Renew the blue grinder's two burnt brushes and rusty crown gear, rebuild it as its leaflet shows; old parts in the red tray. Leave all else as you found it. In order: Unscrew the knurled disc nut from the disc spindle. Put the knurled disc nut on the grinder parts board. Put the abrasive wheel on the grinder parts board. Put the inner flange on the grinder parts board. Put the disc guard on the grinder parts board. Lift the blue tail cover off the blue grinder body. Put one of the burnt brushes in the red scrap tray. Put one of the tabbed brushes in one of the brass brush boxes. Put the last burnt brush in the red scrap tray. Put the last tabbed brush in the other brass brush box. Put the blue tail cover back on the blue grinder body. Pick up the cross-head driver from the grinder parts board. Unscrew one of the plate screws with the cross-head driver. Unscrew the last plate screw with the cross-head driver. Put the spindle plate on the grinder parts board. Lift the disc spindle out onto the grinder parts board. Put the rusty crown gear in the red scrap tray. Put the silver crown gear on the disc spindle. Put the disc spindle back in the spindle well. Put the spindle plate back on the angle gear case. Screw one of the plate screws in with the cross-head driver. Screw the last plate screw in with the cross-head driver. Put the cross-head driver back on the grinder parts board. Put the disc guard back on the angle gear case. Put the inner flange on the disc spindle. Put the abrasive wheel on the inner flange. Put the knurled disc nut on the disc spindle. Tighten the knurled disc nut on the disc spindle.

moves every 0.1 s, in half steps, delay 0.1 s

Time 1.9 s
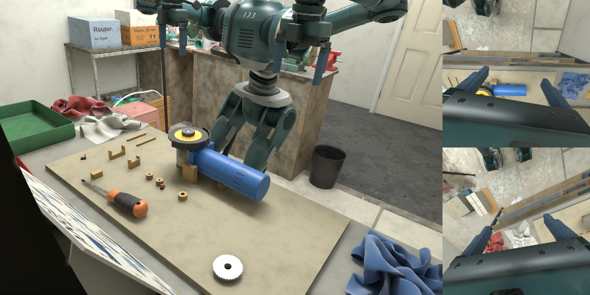C528 R461549510499600498565499424110e428516575 L546544432500600499565499424110e609500471

hold
R500494500 L500494500
R500480500e500482500 L500480500e500482500
R500464500e500464500 L500464500e500464500
R500456500e500456500 L500456500e500456500
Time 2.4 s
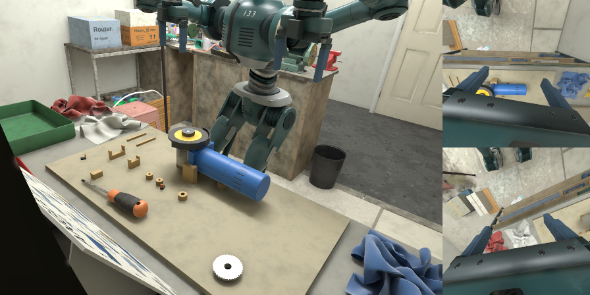C528 R461544510499600498565499424110e428512575 L546539432500600499565499424110e609496471

R500458500e500458500 L500458500e500458500
R500464500e498462500 L500464500e502462500
R500480500e498476500 L500480500e502476500
hold
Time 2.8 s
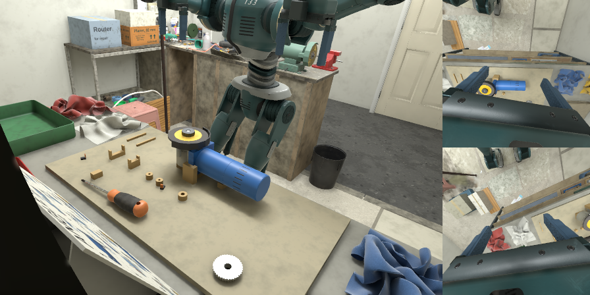C528 R461537510499600498565499424110e428504575 L546532432500600499565499424110e609488471

hold
hold
hold
hold
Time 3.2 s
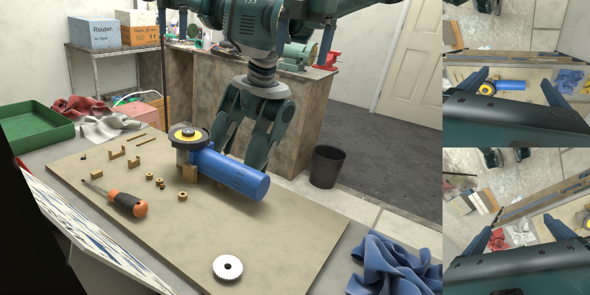C528 R461537510499600498565499424110e428504575 L546532432500600499565499424110e609488471

hold
L499504496498500500500
L497512490494502501500
L495520482488504504500
L492528475485504506500
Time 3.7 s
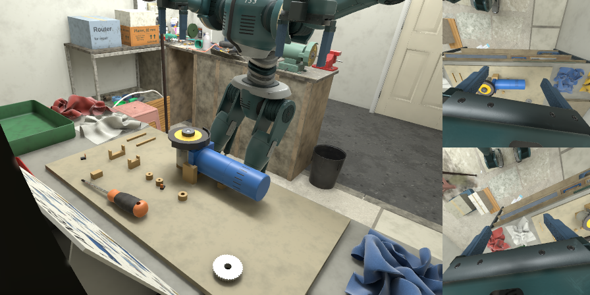C528 R461537510499600498565499424110e428504575 L545535430498600494564496423110e610490471

L490534471483506507500e508516499
L483540468479510507500e508516499
L477542465473514510500e510526497
L468544464472518512500
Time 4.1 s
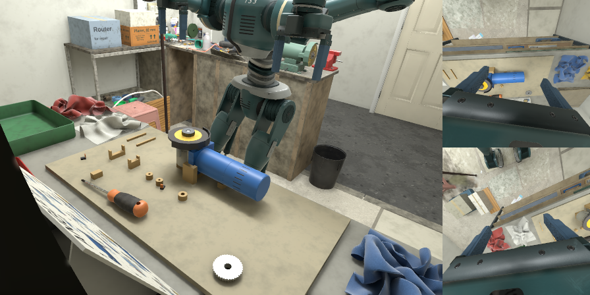C528 R461537510499600498565499424110e428504575 L542543423492597478558487420110e612494470

L457542468468522513500
L446540474464528515500
L431532482462534520500
L414524495459542524500
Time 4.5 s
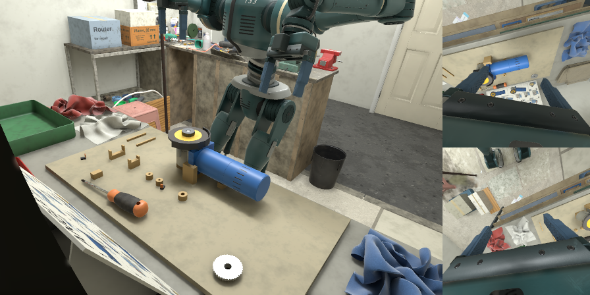C528 R461537510499600498565499424110e428504575 L530552417474587458543471415110e613504468

L402510509458548529500e503544493
L392492524454554531500e499548492
L385474539450558532500e497546490
L385454556444562533500e490538489
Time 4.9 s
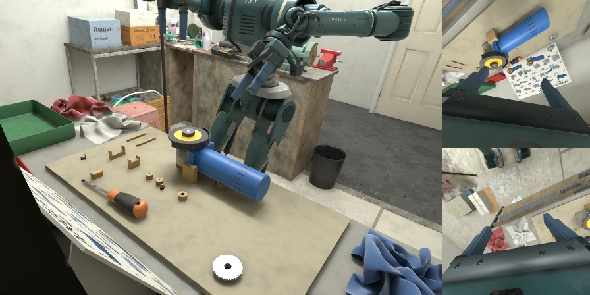C528 R461537510499600498565499424110e428504575 L508551421439561449518448416110e613514466

L391434569438566533500e491532491
L403416579432568532500e491530491
L418408585422568530500e488528490
Re500498500 L435408591413566529500e484520490
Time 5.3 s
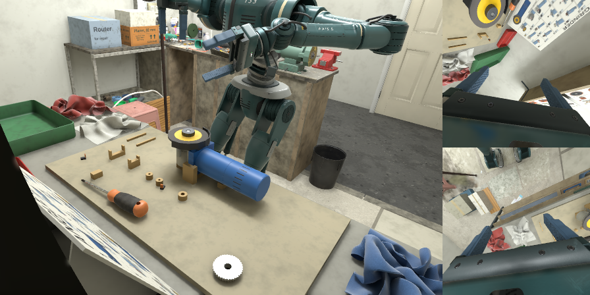C528 R461537510499600498565499424110e428504575 L486534437407520468498413450110e611521464

L452418596409564526500e484516488
L467434604406560522500e482514489
L480456608406558520500e480508485
L491482619399562517500e478504485
